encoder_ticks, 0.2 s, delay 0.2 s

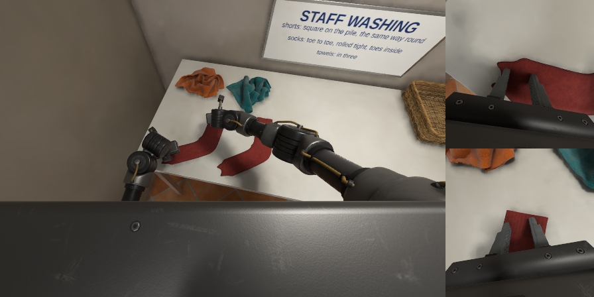R joints 48 -4 -76 47 -11 -48 80, 668 28 19, 64 7 -77, 12 -99 0, 35. L joints 0 8 -9 106 -20 -89 -130, 454 247 17, 28 9 -96, 32 -95 0, 38. Torso joints 864. Base. Head 0 63. Camera 114 0 739, 45 0 -89, 0 -100 0
2589,2006,1179,2588,1918,1500,2959,35,2050,2143,1943,3251,1815,1031,567,38,864,0,0,2048,2048,2764

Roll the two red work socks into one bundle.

2592,1994,1178,2557,1921,1518,2954,35,2054,2148,1938,3239,1815,1041,571,36,864,0,0,2048,2047,2764
